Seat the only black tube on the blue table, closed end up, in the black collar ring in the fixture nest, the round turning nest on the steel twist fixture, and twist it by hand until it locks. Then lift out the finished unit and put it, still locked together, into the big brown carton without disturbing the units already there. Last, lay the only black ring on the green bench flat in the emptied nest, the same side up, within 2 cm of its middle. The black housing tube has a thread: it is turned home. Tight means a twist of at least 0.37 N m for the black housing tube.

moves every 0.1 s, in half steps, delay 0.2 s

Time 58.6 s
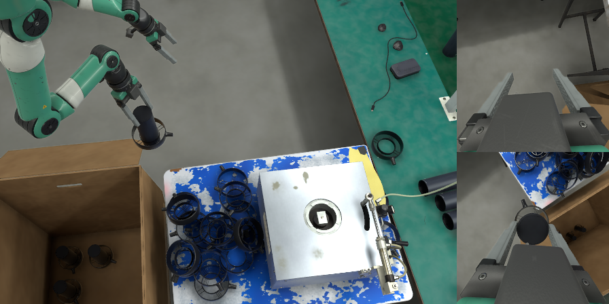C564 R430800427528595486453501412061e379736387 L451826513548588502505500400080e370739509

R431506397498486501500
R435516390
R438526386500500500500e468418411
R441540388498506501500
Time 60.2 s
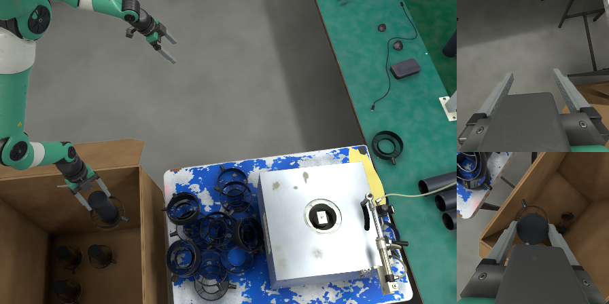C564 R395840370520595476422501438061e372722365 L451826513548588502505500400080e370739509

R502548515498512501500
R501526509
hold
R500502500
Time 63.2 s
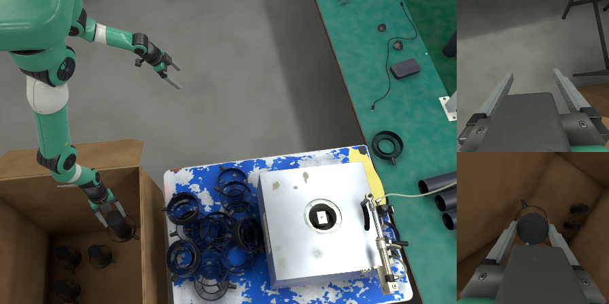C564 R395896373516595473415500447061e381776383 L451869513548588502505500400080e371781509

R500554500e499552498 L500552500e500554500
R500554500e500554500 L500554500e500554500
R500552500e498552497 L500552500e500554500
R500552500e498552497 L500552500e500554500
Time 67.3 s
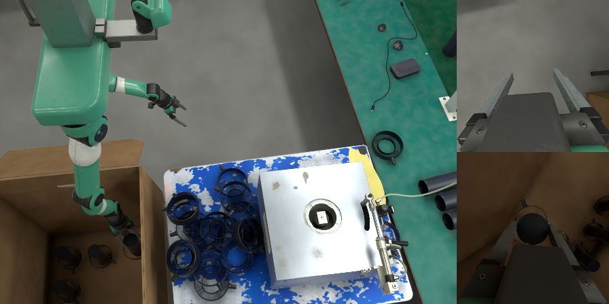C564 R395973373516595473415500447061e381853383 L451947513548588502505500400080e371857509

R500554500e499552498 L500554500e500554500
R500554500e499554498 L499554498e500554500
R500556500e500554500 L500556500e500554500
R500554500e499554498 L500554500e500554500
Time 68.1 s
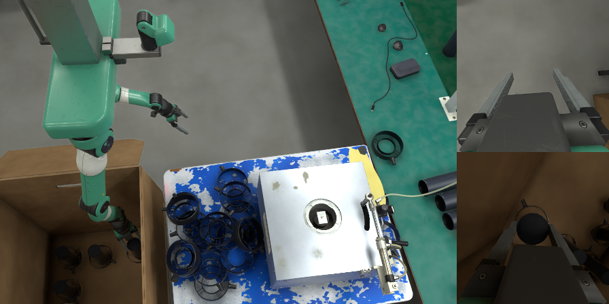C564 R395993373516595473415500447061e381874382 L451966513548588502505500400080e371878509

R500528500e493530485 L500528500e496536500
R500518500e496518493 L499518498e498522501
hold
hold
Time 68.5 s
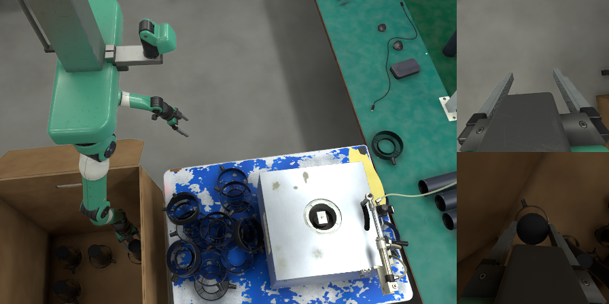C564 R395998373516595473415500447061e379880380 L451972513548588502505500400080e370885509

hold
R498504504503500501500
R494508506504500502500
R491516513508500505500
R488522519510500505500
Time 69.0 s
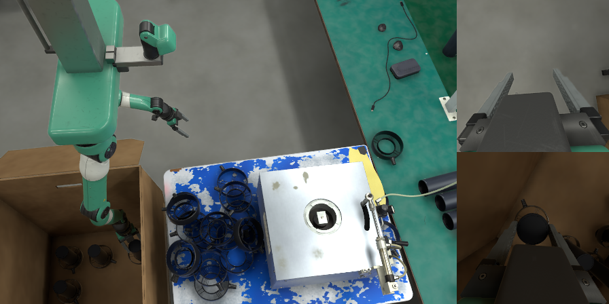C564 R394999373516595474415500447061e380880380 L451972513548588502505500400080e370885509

R486524523511500507500
R484526527511500507500
R482524528513500509500
R481524531514500508500
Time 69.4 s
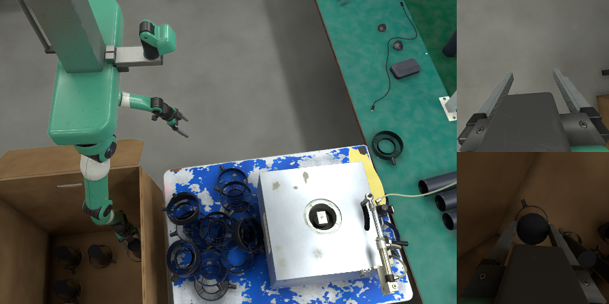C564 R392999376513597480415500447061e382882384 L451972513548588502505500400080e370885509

R483520530514500508500
R482518528513500509500
R486512523510500508500
R489508516506500506500
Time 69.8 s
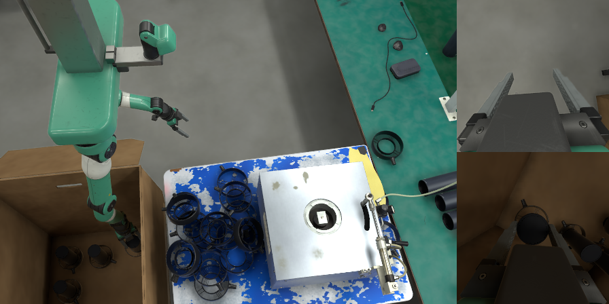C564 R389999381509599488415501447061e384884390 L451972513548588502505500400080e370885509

R494504509504500502500
hold
L500500500
hold
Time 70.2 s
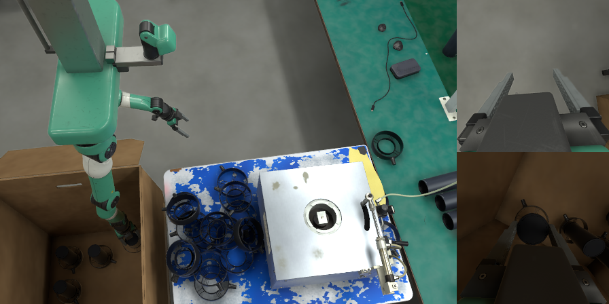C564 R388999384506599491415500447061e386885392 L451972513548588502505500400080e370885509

hold
hold
hold
R500502500500500500519
hold
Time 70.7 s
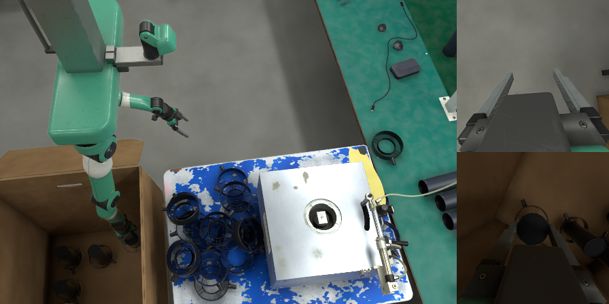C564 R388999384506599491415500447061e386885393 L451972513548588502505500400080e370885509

hold
R500500500
hold
hold
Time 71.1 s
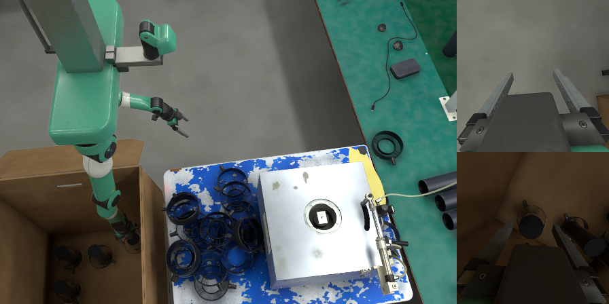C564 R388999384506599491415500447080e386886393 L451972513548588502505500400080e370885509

hold
hold
R502500499
R503500501
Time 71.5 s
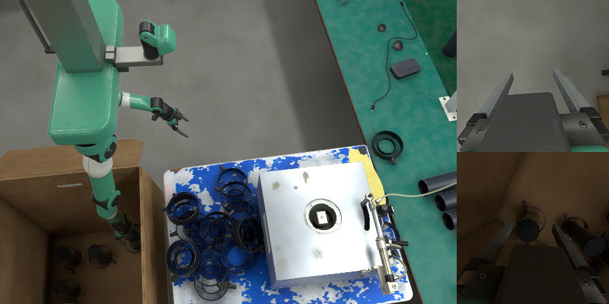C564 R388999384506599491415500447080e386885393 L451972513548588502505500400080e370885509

hold
hold
hold
hold
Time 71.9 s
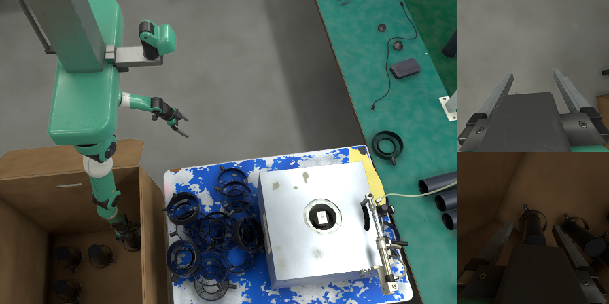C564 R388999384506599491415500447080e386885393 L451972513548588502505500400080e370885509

hold
hold
hold
Re504500507
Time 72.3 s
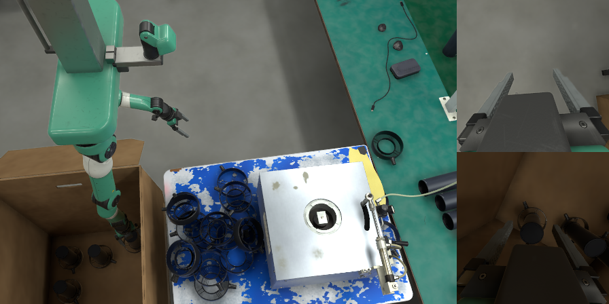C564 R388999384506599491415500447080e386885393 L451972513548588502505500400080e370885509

R500496500e504496507 L500496500
R500488500e503490505 L500488500e500488500
R500480500e503480501 L500480500e500480500
R500472500e503472501 L500472500e500472500
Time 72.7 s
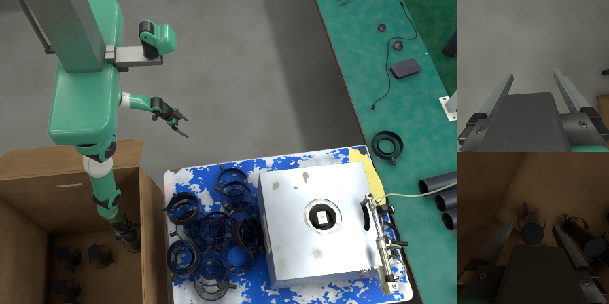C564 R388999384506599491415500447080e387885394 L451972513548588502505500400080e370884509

R500464500e502464499 L500464500e500464500
R500456500e501456497 L500456500e500456500
R500448500e494448487 L500450500e500450500
R500440500e484438467 L500442500e497448499
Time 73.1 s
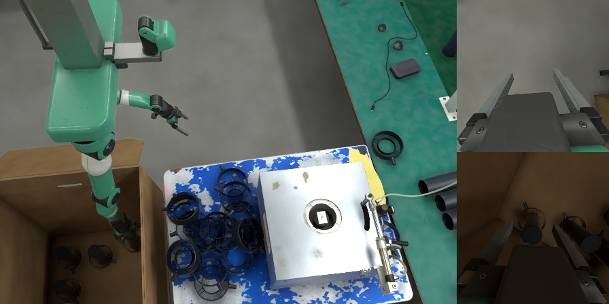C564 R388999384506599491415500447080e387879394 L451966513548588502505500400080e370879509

R500436500e481434458 L500438500e496446500
R499438498e484436467 L500440500e496448500
R500444500e493444485 L500446500e498448501
R501448502e500448496 L500448500e500448500
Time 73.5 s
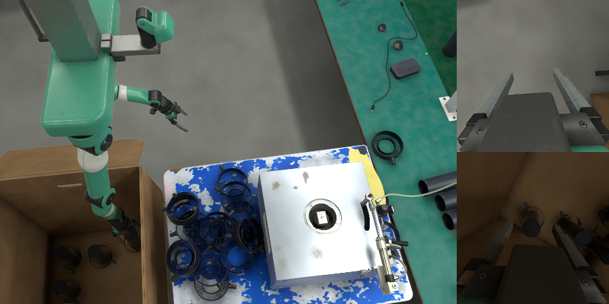C564 R388993384506599491415500447080e385871390 L451957513548588502505500400080e370872509

R501450502e500448500 L501450502e500448500
R500448500e499448498 L500448500e500448500
R499450498e502450503 L500450500e503448501
R500448500e500448500 L502448499e500448500
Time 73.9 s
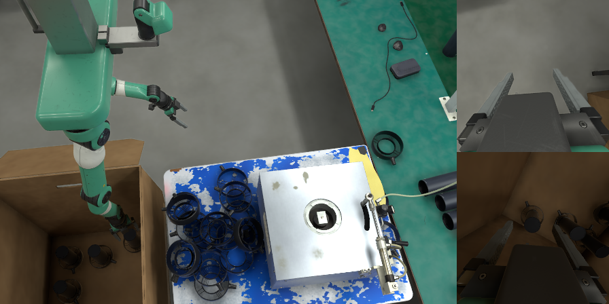C564 R388983384506599491415500447080e384860388 L451947513548588502505500400080e369861509

R501450502e502450503 L500450500e503448501
R500448500e500446496 L500448500e500448500
R500448500e499448498 L500450500e500448500
R500448500e500448500 L500450500e500448500
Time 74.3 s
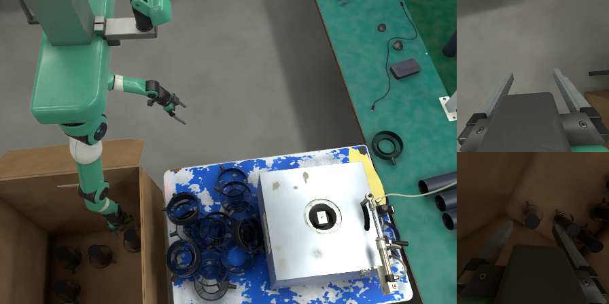C564 R388974384506599491415500447080e384851388 L451938513548588502505500400080e369852509

R500450500e503450505 L500450500e503448501
R500448500e499448498 L500446500e500448500
R498448501e500448496 L500446500e500448500
R500448500e500448496 L500448500e500448500
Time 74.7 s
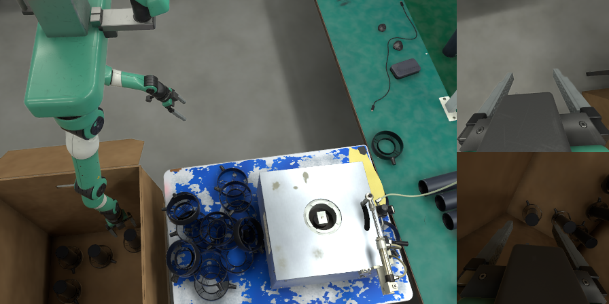C564 R388965384506599491415500447080e384842388 L451929513548588502505500400080e369843509

R500448500e500448500 L500450500e500448500
R500448500e502448503 L500450500e502448499
R500446500e499446498 L500446500e500446500
R500446500e500446500 L500446500e500448500
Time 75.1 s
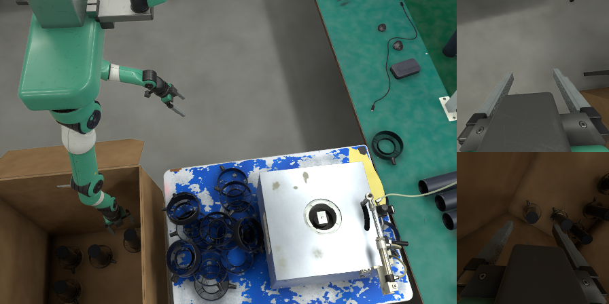C564 R388957384506599491415500447080e384835388 L451921513548588502505500400080e369837509

R500448500e502448503 L500448500e500448500
R500448500e502448499 L500448500e500448500
R501448502e502448499 L500448500e500448500
R500450500e502450503 L500450500e500448500
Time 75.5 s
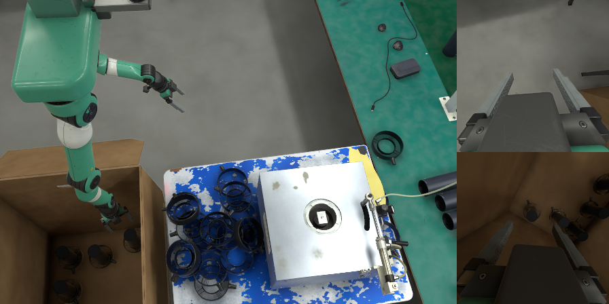C564 R388947384506599491415500447080e384824388 L451911513548588502505500400080e369825509

R500448500e500448500 L500450500e500448500
R500450500e503450505 L500450500e503448501
R500448500e502448503 L500448500e500448500
R500446500e501446497 L500446500e500446500
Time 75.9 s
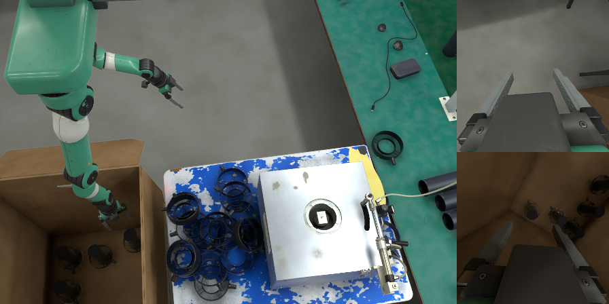C564 R388939384506599491415500447080e384817388 L451903513548588502505500400080e369819509

R500446500e501446497 L500446500e500448500
R499446498e498446494 L500446500e500448500
R500450500e501448502 L500450500e500448500
R500450500e501450502 L500450500e500450500
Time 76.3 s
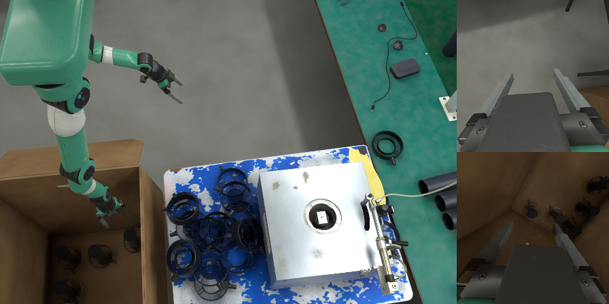C564 R388929384506599491415500447080e384806388 L451893513548588502505500400080e369807509

R500450500e503450505 L500452500e503450501
R500448500e501448502 L500448500e500448500
R500448500e501448502 L500448500e500448500
R500448500e501448502 L500448500e500448500
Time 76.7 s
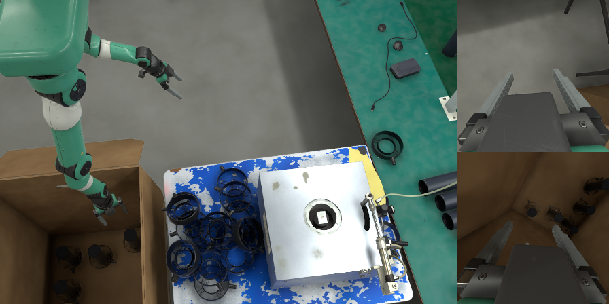C564 R388921384506599491415500447080e384800388 L451886513548588502505500400080e369801509

R500452500e509452514 L500452500e503448501
R500458500e521460541 L500458500e507448500
R500468500e520468539 L500466500e506458501
R499476503e514476526 L500476500e503470501
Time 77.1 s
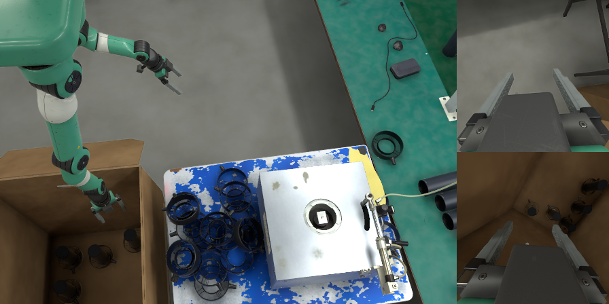C564 R388912384506599491415501447080e385789391 L451876513548588502505500400080e370790509

R497484499e505484508 L500484500e500482500
Re501492502
hold
R500500500 L500498500
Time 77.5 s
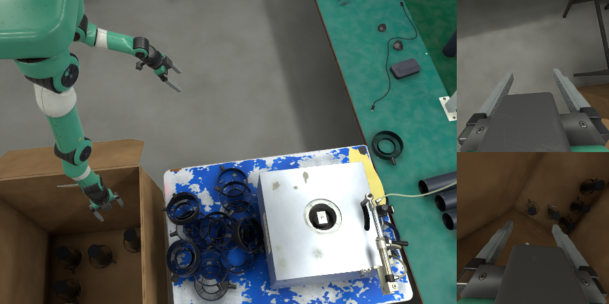C564 R388908384506599491415500447080e387786394 L451873513548588502505500400080e370785509

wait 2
R504496488496498498500 L500500507500496500500
R509490473492498495500 L501500516503492501500
R513478449485496491500 L503502531503482501500
R518462432478496488500 L503504546506474501500
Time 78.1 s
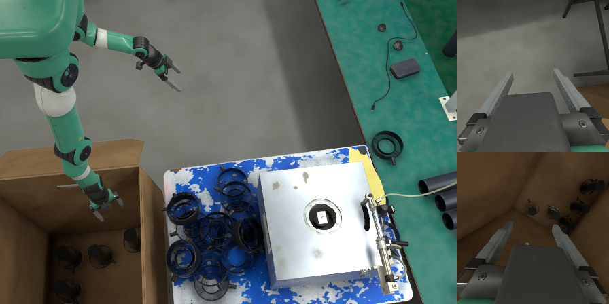C564 R388908384506599491415500447080e387786394 L451873514548588503505500400080e370785509

R517438421476496484500 L502504563507466500500
R514416420477496486500 L502502574509460499500
R511396427480494487500 L502500582509458499500
R515386434483492487500 L499500585511456498500
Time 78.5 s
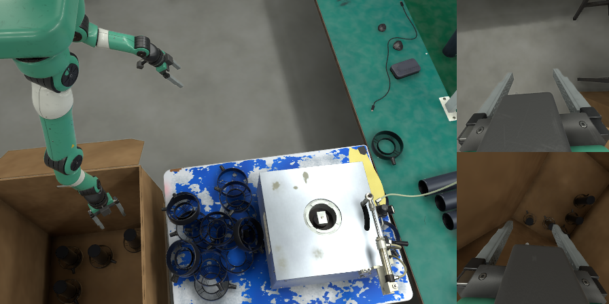C564 R391903374513597481416500445080e381782383 L451873520546588511518502402080e372786508

R527384438478490483500 L496498588511456498500
R539384435473488479500 L493494587512454497500
R553386434467488474500 L491492586513454494500
R560384434465488470500 L488488586513454494500
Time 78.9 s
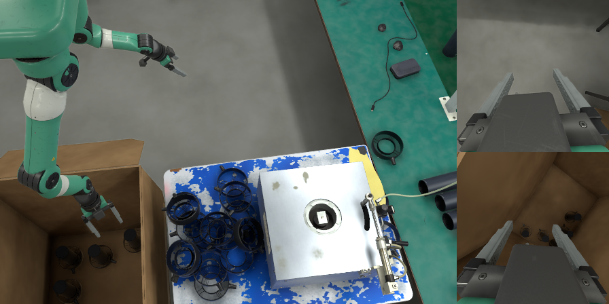C564 R394882360522592468419499441080e371766362 L451874536542586528545507411080e376787507

R566382440464490469500 L485486585514456491500
R567376448464490469500 L485484585514456491500
R568374469465490470500 L483482586515458490500
R569376490467490471500 L482480584514458489500
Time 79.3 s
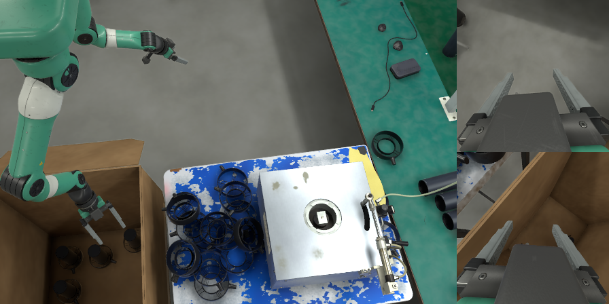C564 R404862349538580453423499436080e368757355 L449872551535582545567511427080e379787506

R568386514472492475500 L478476585516458488500
R562402527477494479500 L477476583518458487500
R548426531486496485500 L476472581518458487500
R533450526491498489500 L475470580518460484500
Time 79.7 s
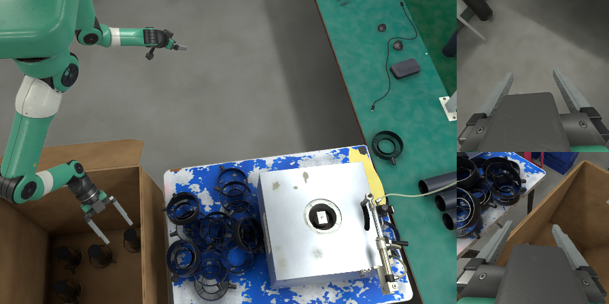C564 R414844347550566444426499433080e367753353 L446869563529577557582511444080e382788507

R520472516 L471466577518462484500
R510488508 L470466576520462483500
L470468569518466484500
L475470561516470485500
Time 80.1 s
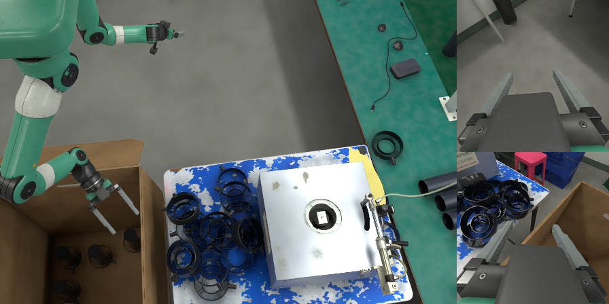C564 R420834352555558440427500432080e367754353 L441864578519567572595507468080e386788508

L478478544511478488500
L486484530509486492500
L493490516
L497496507503496498500
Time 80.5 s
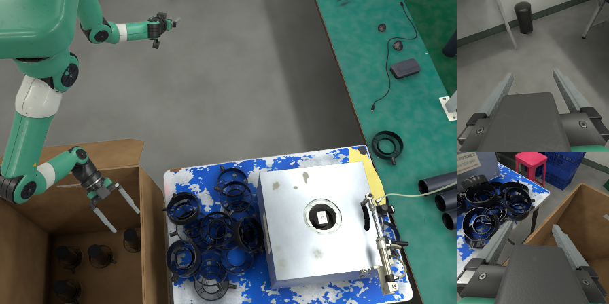C564 R420833352556558440427500432080e367754353 L437859587512559580599502484080e388788509

hold
L500500500
hold
hold
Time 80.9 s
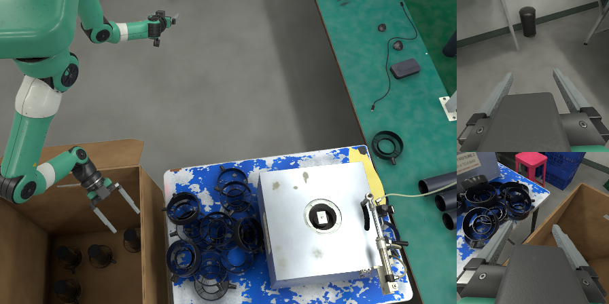C564 R420833352556558440427500432080e367754354 L436858589510557581599500487080e389788509

B502501497
B507503489
B513506477
B520509465
B526512454
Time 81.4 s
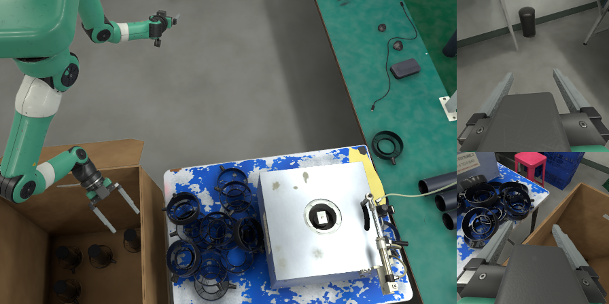C564 R420833352554558439425500433080e366754356 L440858589512557581599500485080e393788511

B531514444
B536516435
B540517429
B543518425
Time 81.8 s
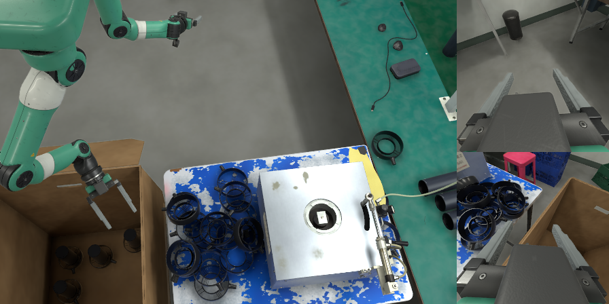C564 R416833355547558433418500443080e363754364 L465858588522557579596500474080e408788515

B544518422
B544518421
B543518423
B541518427
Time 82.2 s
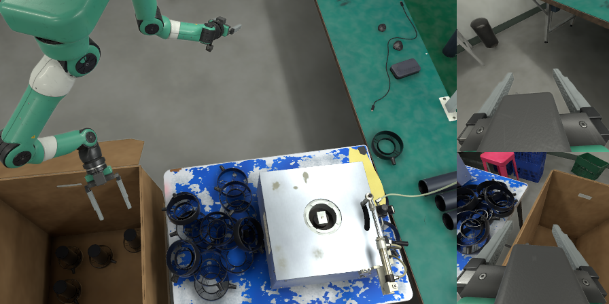C564 R410833361529558423406500465080e360754385 L515858574541557571587500451080e445788518

B538517432
B534515439
B529512448
B523510459
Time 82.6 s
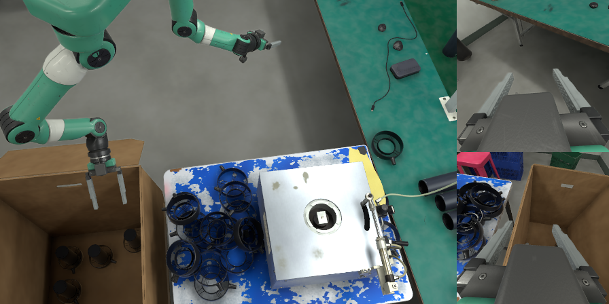C564 R405833367512558419401500486080e362754400 L553858553555557561574500433080e472788513

B516508470
B509505482
B504502492
B502504492
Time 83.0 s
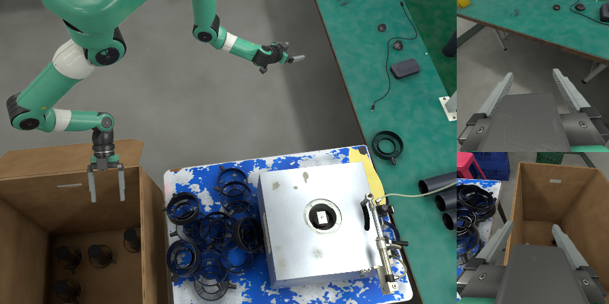C564 R404833370502558418400500497080e364754407 L572858539562557555566500425080e484788509

B504511482
B507518468
B511525456
B514530446
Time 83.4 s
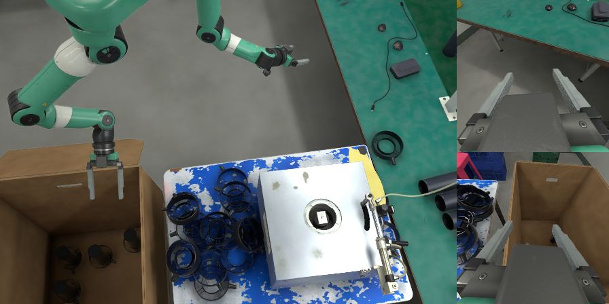C564 R402833373500558418400500500080e364754410 L575858536563557553564500423080e487788509

B516535438
B518539431
B520541425
B521542422
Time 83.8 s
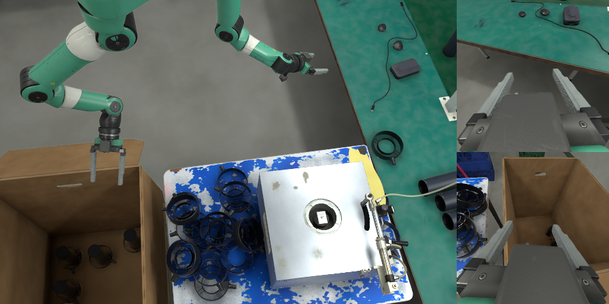C564 R400833388488558419401500515080e368754431 L596858523570557542552500414080e505788510

B521543422
B520543423
B519541425
B518538430
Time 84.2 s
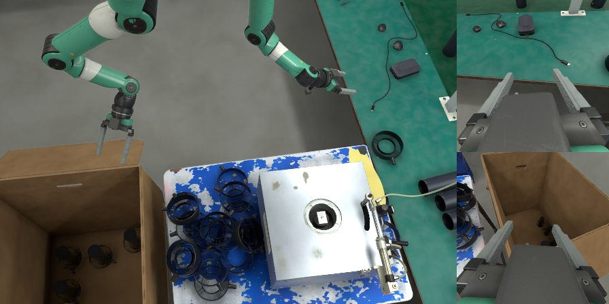C564 R401833410470558424407500537080e380754459 L623858497578557526531500405080e531788505

B516534438
B514529447
B511524456
B508518467
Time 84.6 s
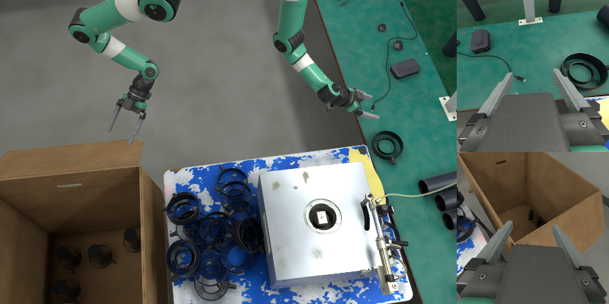C564 R408833431453558433418500557080e399754486 L643858466582557507509500400080e557788493

B505512480
B502505492
hold
hold
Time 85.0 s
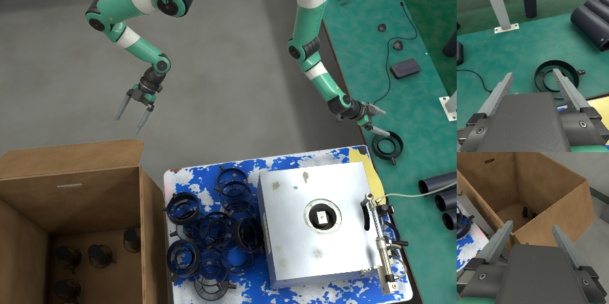C564 R411833439448558437423500564080e406754492 L649858453582557500500500400080e564788489

hold
hold
hold
hold
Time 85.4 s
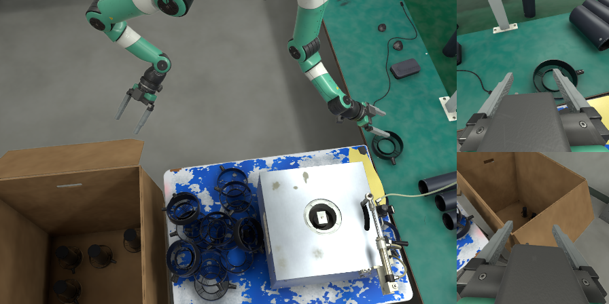C564 R411833438448558437423500564080e406754492 L649858453582557500500500400080e563788489

L500500500500500500460
L500500500500500500460
L501502497500500500460
hold
L501502497500502500460
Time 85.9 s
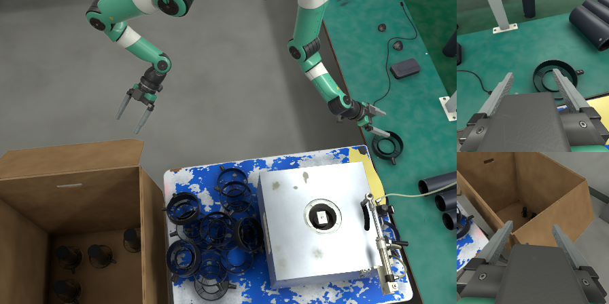C564 R411833439448558437423500564080e406754492 L649858453582557500500500400065e563788489

L500500500500502500467
hold
hold
hold
